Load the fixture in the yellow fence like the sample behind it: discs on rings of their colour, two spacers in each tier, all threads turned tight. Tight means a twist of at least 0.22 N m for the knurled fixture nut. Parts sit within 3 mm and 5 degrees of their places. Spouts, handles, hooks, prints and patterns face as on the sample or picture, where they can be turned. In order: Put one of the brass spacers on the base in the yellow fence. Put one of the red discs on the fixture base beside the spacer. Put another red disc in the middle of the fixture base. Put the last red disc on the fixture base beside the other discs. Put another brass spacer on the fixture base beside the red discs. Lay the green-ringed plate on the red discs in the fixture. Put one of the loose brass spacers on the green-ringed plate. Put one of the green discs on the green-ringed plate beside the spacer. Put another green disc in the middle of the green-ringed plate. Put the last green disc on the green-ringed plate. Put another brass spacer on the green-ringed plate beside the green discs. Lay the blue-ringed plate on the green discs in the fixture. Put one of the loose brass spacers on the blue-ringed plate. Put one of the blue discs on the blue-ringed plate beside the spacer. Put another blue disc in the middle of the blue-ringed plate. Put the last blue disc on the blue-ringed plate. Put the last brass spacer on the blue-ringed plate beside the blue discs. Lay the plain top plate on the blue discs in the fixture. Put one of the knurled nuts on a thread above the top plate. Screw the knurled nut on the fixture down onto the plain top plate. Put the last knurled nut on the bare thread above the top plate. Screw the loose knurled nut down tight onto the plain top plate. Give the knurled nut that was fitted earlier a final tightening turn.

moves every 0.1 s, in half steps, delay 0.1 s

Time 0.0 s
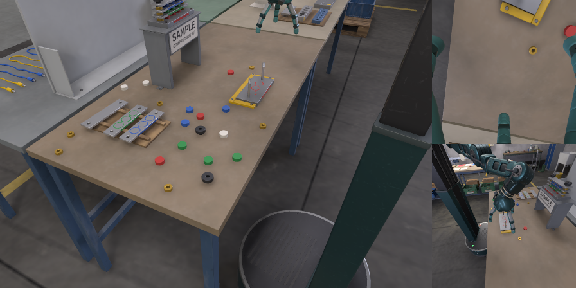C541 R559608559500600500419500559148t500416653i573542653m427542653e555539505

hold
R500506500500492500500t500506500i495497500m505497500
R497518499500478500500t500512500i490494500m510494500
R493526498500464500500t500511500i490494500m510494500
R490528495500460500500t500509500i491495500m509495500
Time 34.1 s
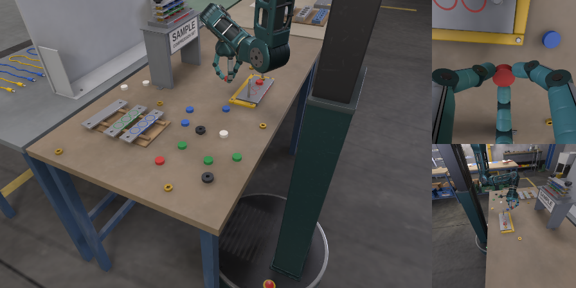C541 R511637511500600499419499441024t500479652i517510653m482510652e534587446

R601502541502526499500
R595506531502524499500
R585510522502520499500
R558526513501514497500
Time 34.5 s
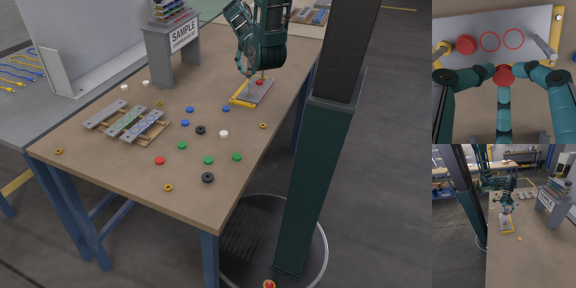C541 R531638519499600500410499456024t500479652i517510653m482510652e533587448

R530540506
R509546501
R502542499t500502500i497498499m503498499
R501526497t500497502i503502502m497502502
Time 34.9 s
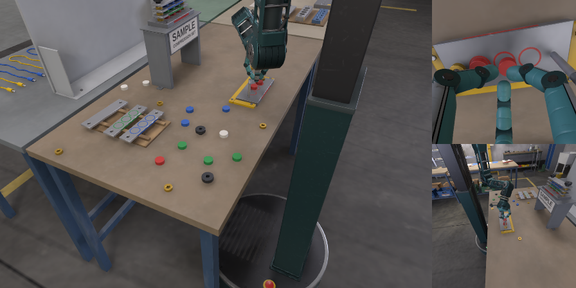C541 R537645520500600500408500460011t500483650i511506650m489506650e532587448

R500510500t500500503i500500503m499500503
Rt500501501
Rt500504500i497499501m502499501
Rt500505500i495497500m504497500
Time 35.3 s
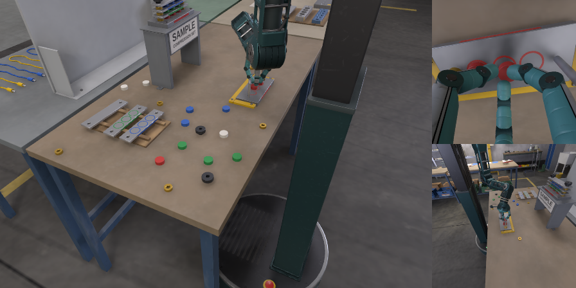C541 R537648520500600500408500460012t500484652i511506653m488507653e532587448

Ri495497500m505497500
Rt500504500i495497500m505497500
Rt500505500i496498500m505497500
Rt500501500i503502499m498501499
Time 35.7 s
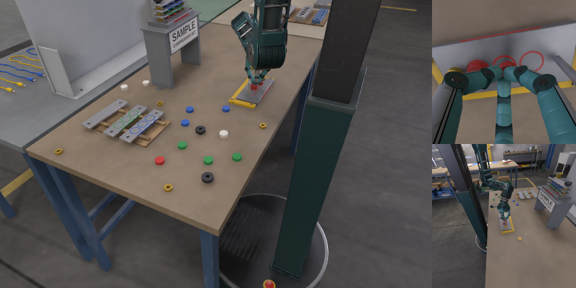C541 R537648520500600500408500460002t500489652i507504653m492505653e532587448

R497490499500502500500t500493500i508505499m493504499
R495476498500506500500t500487500i513507499m488507499
R490472497500508500500t500486500i513508500m487507500
R489478498500510500500
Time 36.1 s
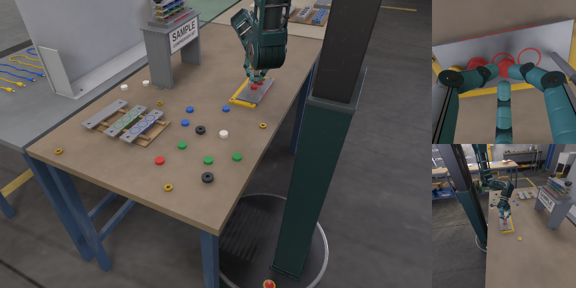C541 R537645520500600500407500462019t500481653i515509652m485509652e532587448

R493488498
R498494501498504501500
R500498500
R500500500500500500500
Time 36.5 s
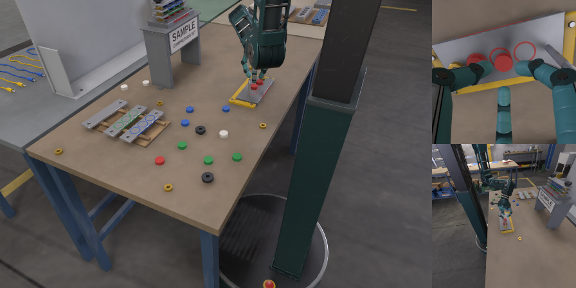C541 R535642520500600500406500467034t500475653i522513652m478513652e532587449

hold
hold
R500510500
R500522500
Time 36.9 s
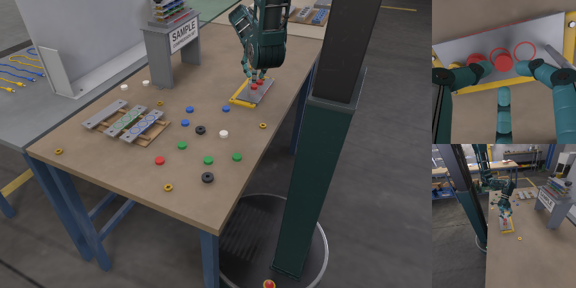C541 R536642520500600500406500466034t500475653i522513652m478513652e532587449

R502534499
R503538501t500502500i499499500m501499500
R500534500t500505500i496497500m504498500
R500526500t500505500
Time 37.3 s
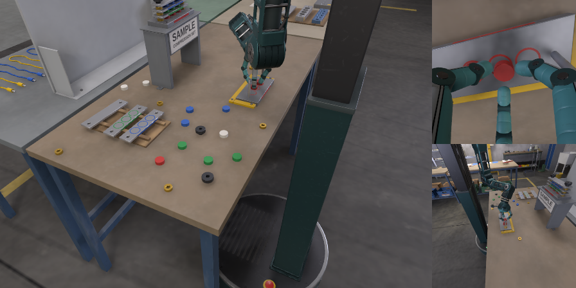C541 R536649520500600500406500466033t500475653i522512652m479512652e532587449

R500514500t500505500i496497500m504498500
Rt500501500i495497500m501500500
Rt500502499i497498499m503498499
Rt500506497i493496496m508496496
hold
R500490500t500504499i496498498m505497498
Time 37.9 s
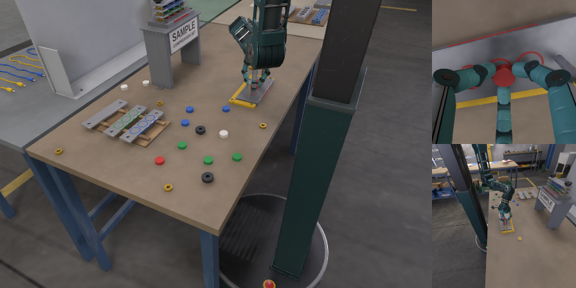C541 R536652520500600500406500466025t500480652i518510653m481511652e532587449

R500476500t500503499
R503472501500496500500
R509474501500492500500
R511488500500490500500
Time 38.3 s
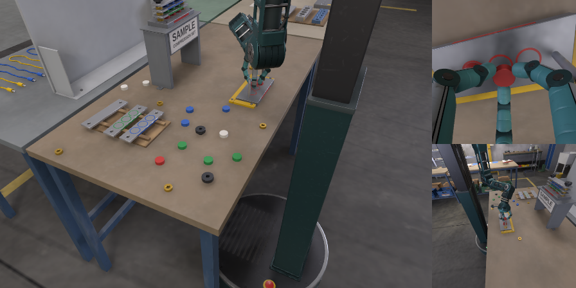C541 R536648520500600500406500465025t500480652i518510652m481511652e532587449

R507502502
R503508501500496500500
R501504502
hold
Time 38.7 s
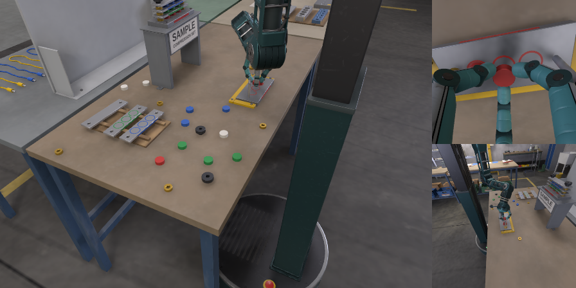C541 R537647520500600500408500461025t500480652i518510652m481511652e532587448

hold
R502504499
R502508499
R502514499
R500520500
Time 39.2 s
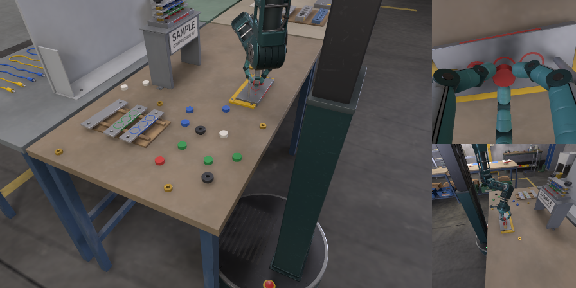C541 R538648520500600500408500460025t500480652i518510652m481511652e532587448

R500518500
R500512500t500503499i497498499m504498499
Rt500501500i499499500m501499500
R500500500500498500500t500499500i501500500m499500500
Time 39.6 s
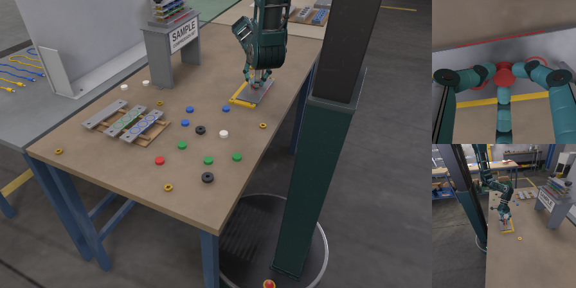C541 R538652520500600500408500460025t500480652i518510652m481511652e532587448

Rt500498500i501501500m499501500
Rt500498500i502501500m498501500
Rt500497500i502501500m498501500
Rt500496500i503502500m497502500
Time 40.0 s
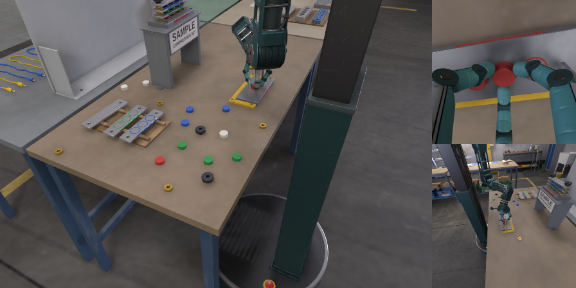C541 R538652520500600500409500460029t500478653i519511653m480512653e532587448

Rm498501500
hold
R500498500
R499478498
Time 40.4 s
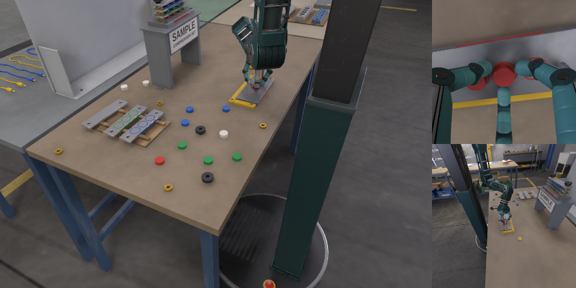C541 R538652520500600500409500460035t500474653i522513653m477513653e532587448

R497458499t500499500i501501500
R492448501500498500500
R480450503500494500500
R450464504500486500500
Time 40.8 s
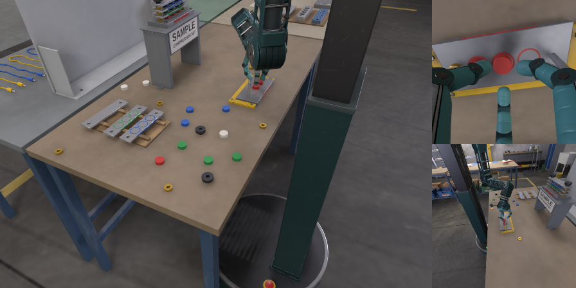C541 R537643520500600500409500459037t500473653i523513653m477513653e532587447

R419480505500478500500
R395492499500472500500
R386496491498470501500
R384496481498470501500
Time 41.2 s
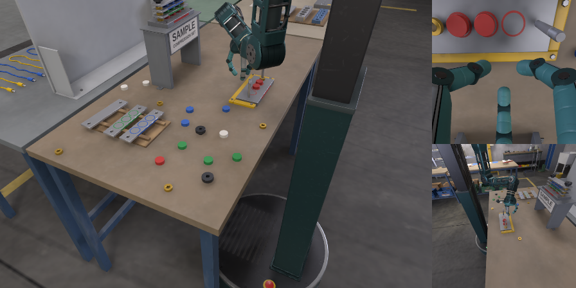C541 R519639520501600501417501445037t500473653i523513653m477513653e532587449

R385498472498468501500
R388500463501468502500
R391500453499468503500
R396500445499470503500
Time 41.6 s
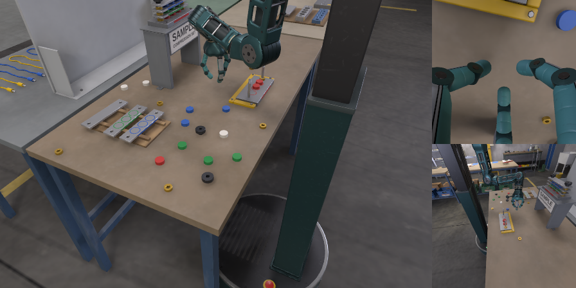C541 R496639514501600501431501428037t500473653i523513653m477513653e528586452

R400500437499470503500
R405502429499470503500
R411502422498470501500
R417502416498470501500
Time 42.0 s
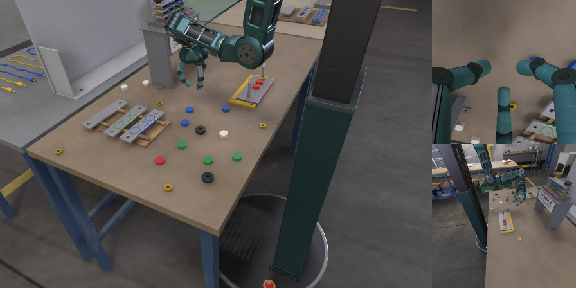C541 R476639500501600501448501414037t500473653i523513653m477513653e524586453

R424502411498470501500
R434504403498470501500
R439504399498472501500
R448504394498472501500
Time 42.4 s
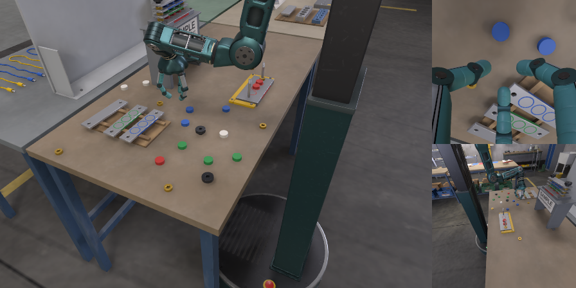C541 R461639481501600501467501405037t500473653i523513653m477513653e520586451

R455504391498470501500
R465504389498470501500
R473504386498472501500
R482506383498472501500
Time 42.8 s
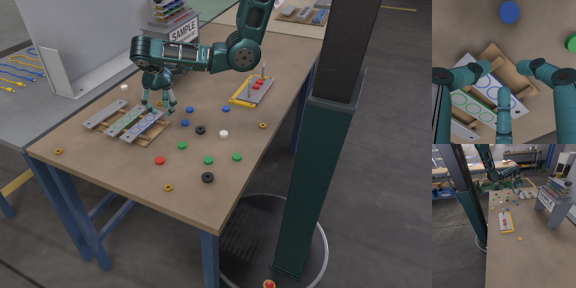C541 R452640459501600501488501401037t500473653i523513653m477513653e516585447

R490506382498472501500
R500508385498472501500
R507508386498472501500
R514510394498474501500
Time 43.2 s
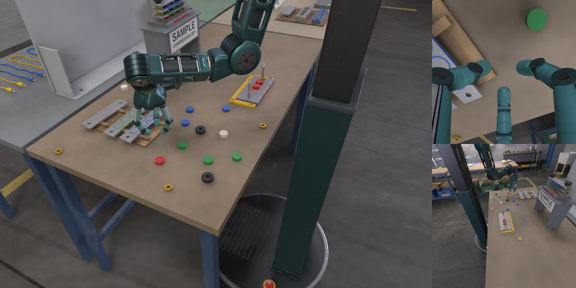C541 R451642435500600501508501400037t500473653i523513653m477513653e514584441

R516514411498478501500
R513522442497486499500
R507528474
R502522493
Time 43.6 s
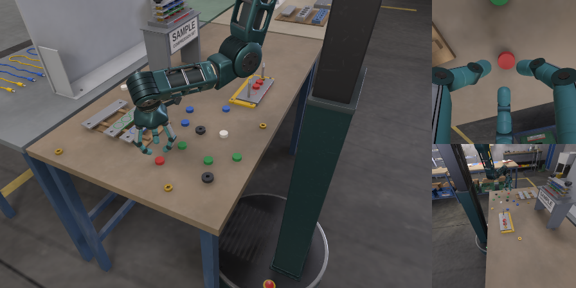C541 R454645419500600501521501402037t500473653i523513653m477513653e513584436

hold
hold
hold
R501520502
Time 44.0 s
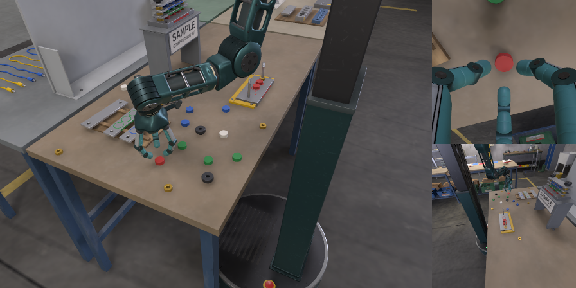C541 R454647419501600500521500402037t500473653i523513653m477513653e513583436

R503540503t500504500i497498500m503498500
R503546503t500506500i495497500m505497500
R500536500t500506500
R498520501t500506500i495497500m505497500
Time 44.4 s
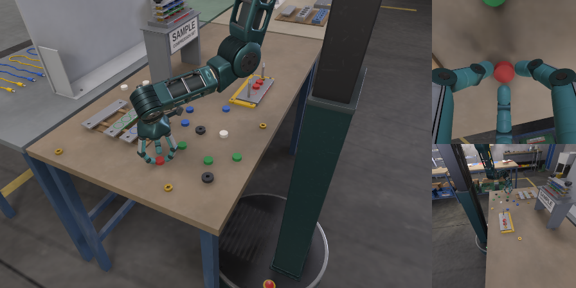C541 R454654419501600500521500402029t500477653i520512653m480511653e513583435

R500508500t500506500i495497500m501500500
Rt500502499i496498498m504498498
Rt500505497i492496496m508495496
R500500500m509495496
R500480500
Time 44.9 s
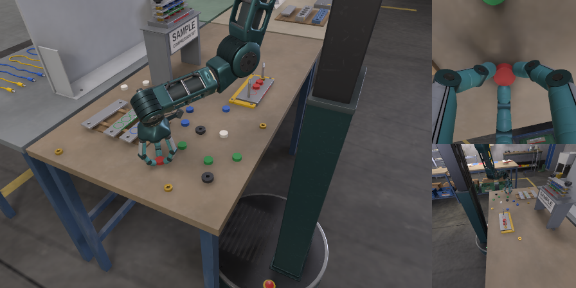C541 R454656419500600500521500402025t500480653i518510653m482511653e512583435

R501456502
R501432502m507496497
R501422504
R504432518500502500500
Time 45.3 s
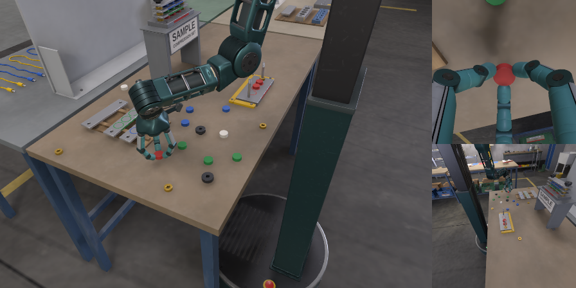C541 R454648419500600500521500402024t500480652i518510653m482510652e514584436

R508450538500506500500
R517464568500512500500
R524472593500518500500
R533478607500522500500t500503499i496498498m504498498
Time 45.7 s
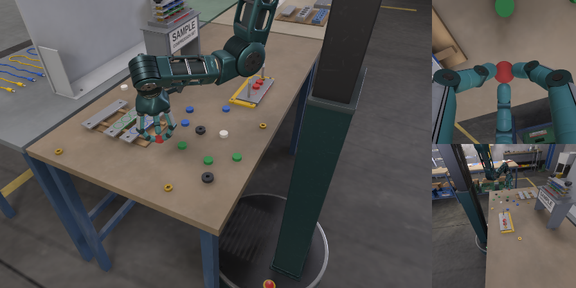C541 R456636426500600500517500401017t500483651i514508651m486508651e517585439

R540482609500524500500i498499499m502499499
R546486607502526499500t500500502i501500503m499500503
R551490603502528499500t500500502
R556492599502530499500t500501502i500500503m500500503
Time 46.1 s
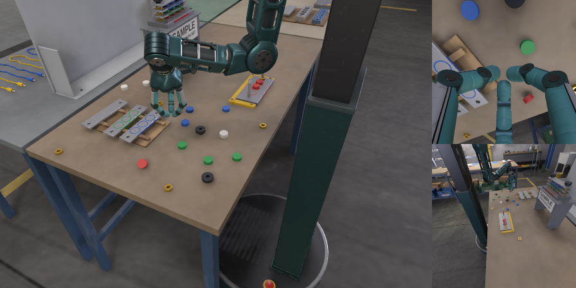C541 R464633448500600499500499400010t500485651i511506650m489506650e527586446

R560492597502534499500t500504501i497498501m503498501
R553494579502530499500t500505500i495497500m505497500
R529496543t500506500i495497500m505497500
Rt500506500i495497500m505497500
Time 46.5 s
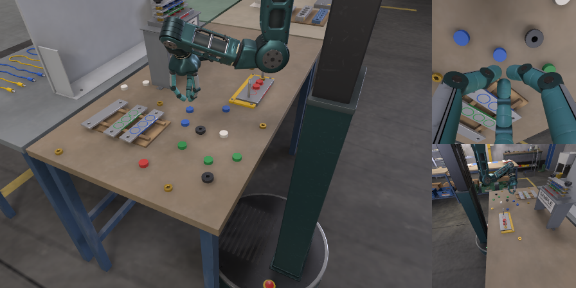C541 R475631467500600499478499403006t500488653i510506653m490506653e536586447

Rt500505500i495497500m504497500
R499500498500500500500t500502499i496498498m504498498
R490496491500498500500t500499499i499500498m501500498
R478494476502494499500t500491499i507504498m493504498
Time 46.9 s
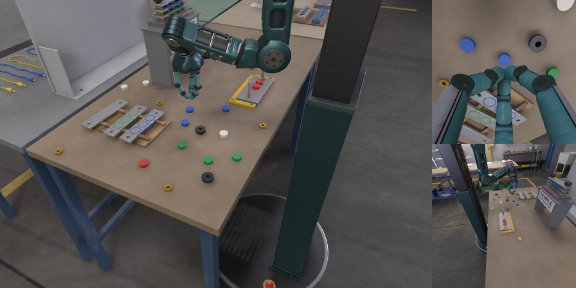C541 R476631469500600499476499403000t500492654i507504654m493504654e536586447

R457498454502488499500t500486499i514508499m486508499
R440506435500484500500t500484500i515509500m485509500
R430514420500482500500t500489500
R429520413500482500500
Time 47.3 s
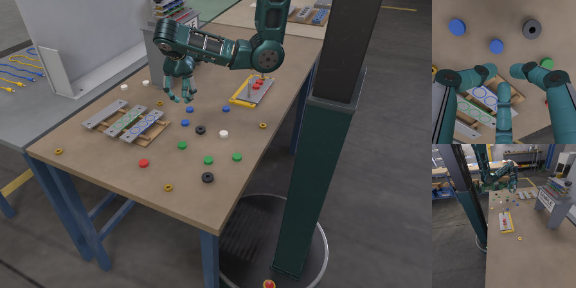C541 R469630461500600500483500401025t500479652i518510652m483510652e530586447

R434522409500484500500
R440524407498488501500
R444528406498490501500
R447530404498490501500
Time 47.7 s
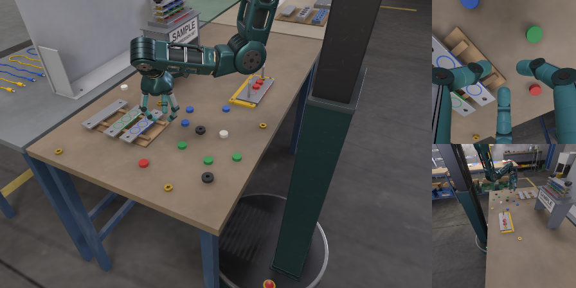C541 R455635442501600501494501400037t500473653i523513653m477513653e516585443

R452534405498490501500
R458538409498492501500
R469538428
R482534451498498501500
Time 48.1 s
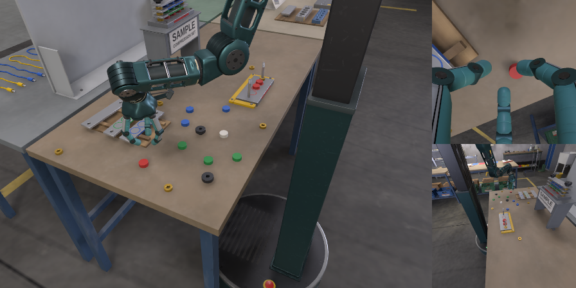C541 R445642423501600501501501400037t500473653i523513653m477513653e504580434

R493524475
hold
hold
hold
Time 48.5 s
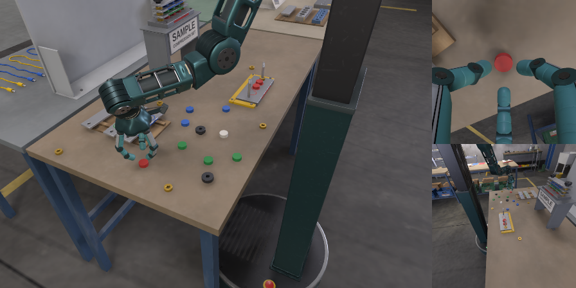C541 R442647416500600500502500400037t500473653i523513653m477513653e499578429

R501522502
R501542504t500503500i497498500m503498500
R499546503t500505500i495497500m505497500
R498536501t500505500
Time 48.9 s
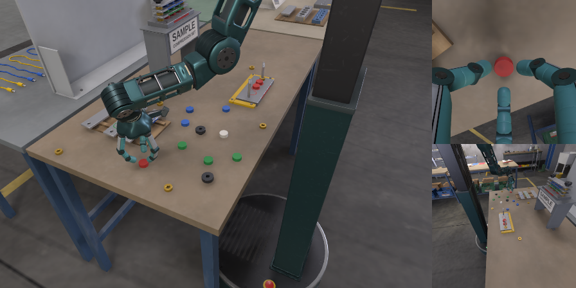C541 R442651416501600500502500400036t500474653i523513653m477513653e499577429

R500522500t500505500i495497500m505497500
Rt500505500i495497500m505497500
Rt500501499i498499499m502499499
Rt500504498i494497497m506497497
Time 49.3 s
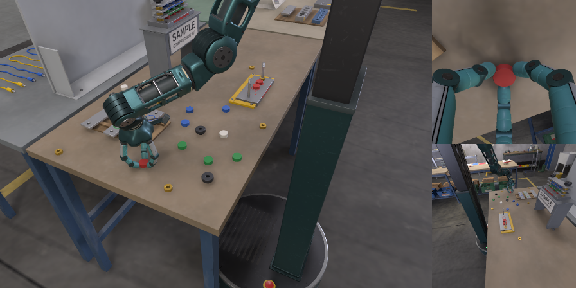C541 R442656416500600500502500400026t500479653i518511653m481511653e497576428

R500498500t500506497i492495495m508495495
R498478501
R500456500i493496497m507496497
R501436502
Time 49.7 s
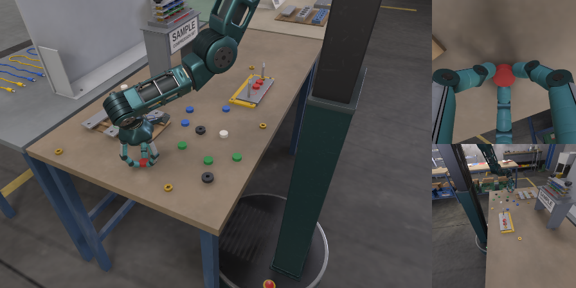C541 R442655416500600500502500400024t500480652i518510652m482510652e498577429

R501428504t500505498
R498438522500504500500
R494458547500508500500
R493474579500514500500
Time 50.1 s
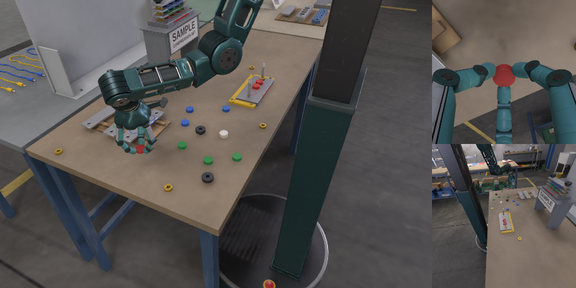C541 R442642418500600500501500400024t500480652i518510652m482510652e501579431

R496480599500518500500
R504484614502520499500
R508484614502520499500
R517488613502520499500
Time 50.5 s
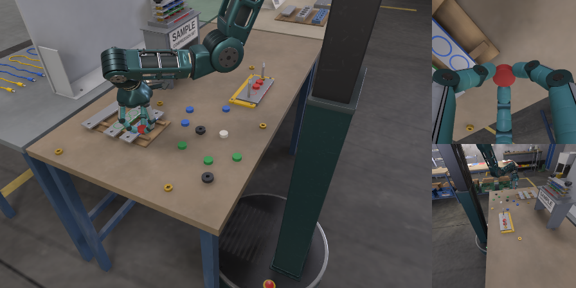C541 R441637437500600500489500401024t500480652i518510652m482510652e503581438

R525490612500522500500
R532492610500522500500
R539492609502522499500
R546492607502522499500
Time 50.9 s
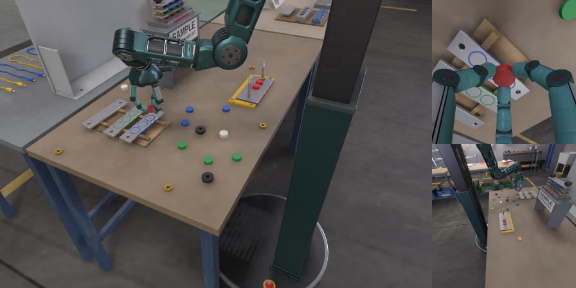C541 R446635460500600499474499403024t500480652i518510652m482510652e507583446

R555492601502522499500
R561494595502522499500
R568494592502522499500
R575494587502524499500
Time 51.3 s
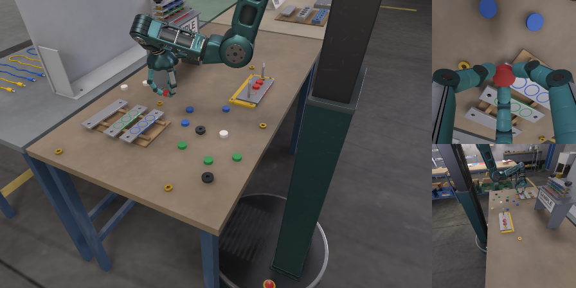C541 R457633481500600499460500409024t500480652i518510652m482510652e513584452

R579494581502524499500
R585496575502524499500
R592496568502524499500
R599498559502524499500
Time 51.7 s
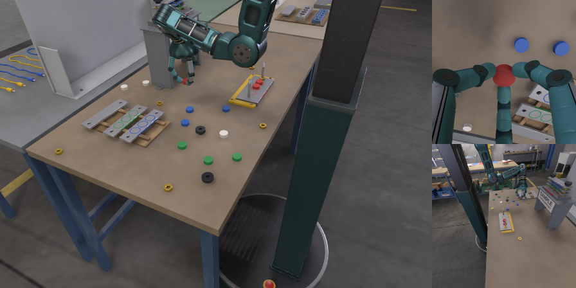C541 R473632498500600499445500417024t500480652i518510652m482510652e521586454

R602498552502524499500
R606498544502526499500
R609500534502526499500
R612500525502526499500
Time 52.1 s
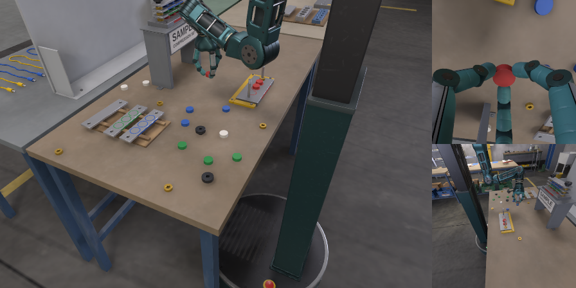C541 R494631509500600500431500428024t500480652i518510652m482510652e528586452

R613500516501528497500
R614502507501528497500
R612506497501528497500
R595512490500524500500
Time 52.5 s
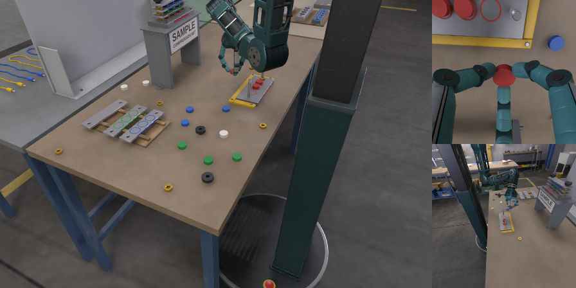C541 R517632513500600500418500443024t500480652i518510652m482510652e533587446

R572520488500518500500
R541542491501510497500
R516562496
R502566499
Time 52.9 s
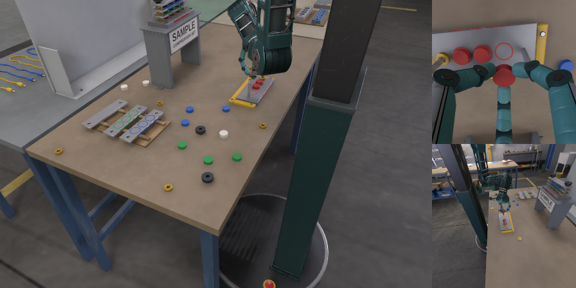C541 R533636511499600500411499454024t500480652i518510652m482510652e535586440

R498554501
R498530501
hold
hold
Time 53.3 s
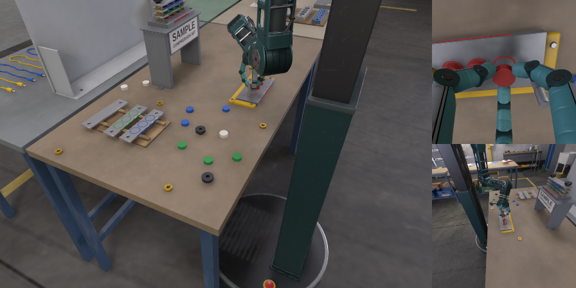C541 R533647511500600500411500454024t500480652i518510652m482510652e535586439

hold
R499504498
R499510498
R499516498
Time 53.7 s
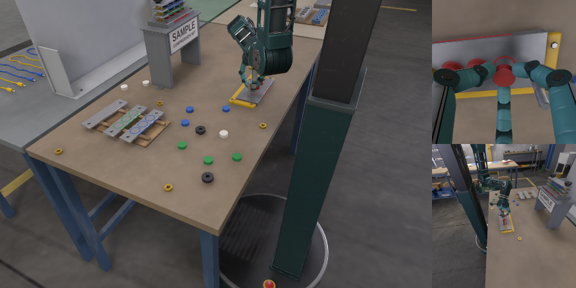C541 R533648511500600500411501454024t500480652i518510652m482510652e535586439

R500520500
R500518500
R500514500t500504499i495497498m505497498
Rt500501499i498499499m502499499
